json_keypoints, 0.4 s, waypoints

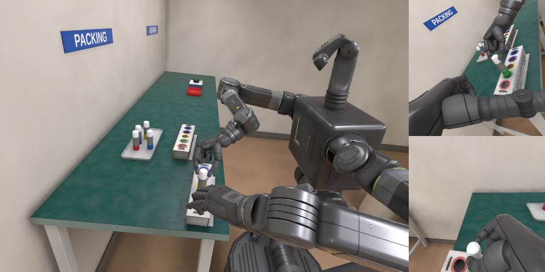R 457 157 948, 11 63 -77, 99 -17 1, 12, tips 16 28 124, 15 65 125, 7 45 63, -10 42 56, -22 42 51. L 421 360 966, 16 -19 -97, -63 74 -24, 76, tips 116 9 52, 23 -81 105, 4 -84 112, -13 -79 106, -32 -103 103. Base. Camera 479 712 1366, -2 -89 -46, -99 -3 10
{"right": {"points": [443.8, 80.7, 1040.1, 441.4, 159.2, 948.0, 472.8, 153.9, 948.2], "thumb": [15.6, 28.0, 124.1], "index": [15.0, 65.1, 125.0], "middle": [6.8, 44.6, 62.8], "ring": [-10.4, 42.5, 55.9], "little": [-22.0, 41.7, 51.2]}, "left": {"points": [402.1, 382.5, 1082.9, 390.2, 395.4, 954.7, 451.3, 324.5, 978.2], "thumb": [116.1, 9.1, 51.6], "index": [23.5, -80.7, 105.1], "middle": [4.2, -84.0, 111.6], "ring": [-13.5, -78.7, 105.5], "little": [-32.1, -103.3, 102.7]}, "base": [0.0, 0.0, 0.000]}

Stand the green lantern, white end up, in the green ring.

{"right": {"points": [443.9, 81.2, 1026.1, 447.6, 158.6, 933.9, 467.4, 155.3, 934.1], "thumb": [17.1, 44.3, 119.0], "index": [18.2, 49.2, 120.1], "middle": [6.9, 44.6, 62.8], "ring": [-10.6, 42.8, 55.6], "little": [-21.3, 40.8, 51.9]}, "left": {"points": [402.2, 382.4, 1083.0, 390.1, 395.5, 954.9, 451.4, 324.4, 978.3], "thumb": [116.1, 9.1, 51.7], "middle": [4.3, -83.1, 111.7], "ring": [-13.5, -78.6, 105.5], "little": [-32.5, -103.8, 102.6]}, "base": [-0.2, 0.1, 0.000]}
